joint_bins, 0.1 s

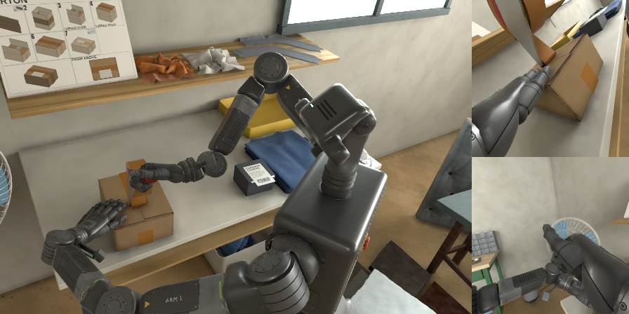R joints 121 14 -131 117 151 45 15, 427 146 1116, 5 88 -47, 85 21 49, 0, tips 66 94 79, 22 44 73, 5 42 70, -12 44 73, -30 52 82. L joints 58 26 -57 48 121 -62 -85, 588 108 848, 8 -43 -90, -18 88 -43, 31, tips 55 -104 74, 27 -145 96, 4 -154 101, -18 -146 96, -40 -123 85. Torso joints 310. Base. Camera -81 680 1805, 34 -72 -60, -86 -49 10

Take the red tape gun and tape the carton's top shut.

126 127 132 131 134 131 120 0 128 128 128 128 128 128 128 128 128 128 128 128 128 128 128 128 128 128 128 128 128 128 75 128 128 128 128 128 128 128 129 128 128 128 128 128 128 128 128 128 128 128
